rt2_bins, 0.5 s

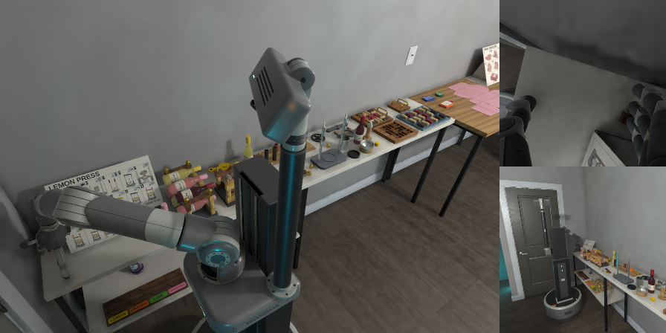R 561 -495 835, 20 4 -98, 25 -97 1, 149, tips 0 -87 176, 30 85 178, 0 85 178, -30 88 177. Base. Camera 273 565 1906, -39 -68 -62, -86 50 -1

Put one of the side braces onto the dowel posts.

0 136 167 128 128 128 128 6 128 128 128 128 128 128 128 128 128 128 126 129 128 128 128
